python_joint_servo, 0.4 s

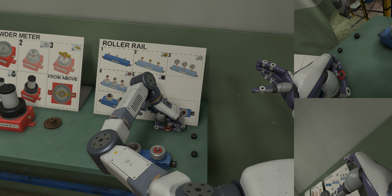R joints 31 19 -22 138 15 -53 99, 499 -32 1179, 38 92 4, 87 -38 31, 96, tips 15 -12 123, 21 106 124, 4 106 125, -13 107 122, -28 104 102. L joints 69 37 -60 66 104 -90 -76, 602 213 875, 0 0 -100, 20 98 0, 18, tips 16 -23 106, 17 -70 106, 6 -44 71, -10 -40 63, -21 -39 57. Torso joints 624. Base. Camera -279 346 1640, 82 -4 -57, -4 -100 2
right.servo_j([0.546, 0.331, -0.385, 2.416, 0.269, -0.932, 1.729])
right.gripper.move(0.096)
right.move_thumb(0.015, -0.012, 0.123)
right.move_index(0.021, 0.106, 0.124)
right.move_middle(0.004, 0.106, 0.125)
right.move_ring(-0.013, 0.107, 0.122)
right.move_little(-0.028, 0.104, 0.102)
left.servo_j([1.205, 0.651, -1.047, 1.150, 1.811, -1.564, -1.334])
left.gripper.move(0.018)
left.move_thumb(0.016, -0.023, 0.106)
left.move_index(0.017, -0.070, 0.106)
left.move_middle(0.006, -0.044, 0.071)
left.move_ring(-0.010, -0.040, 0.063)
left.move_little(-0.021, -0.039, 0.057)
torso.move(0.624)
base.move(0.000, 0.000, 0.000)

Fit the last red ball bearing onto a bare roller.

right.servo_j([0.547, 0.329, -0.386, 2.418, 0.267, -0.935, 1.729])
left.servo_j([1.218, 0.697, -1.024, 1.221, 1.823, -1.576, -1.261])
left.gripper.move(0.000)
left.move_thumb(0.017, -0.029, 0.105)
left.move_index(0.018, -0.064, 0.106)
left.move_middle(0.006, -0.044, 0.066)
left.move_ring(-0.010, -0.040, 0.059)
left.move_little(-0.021, -0.040, 0.053)
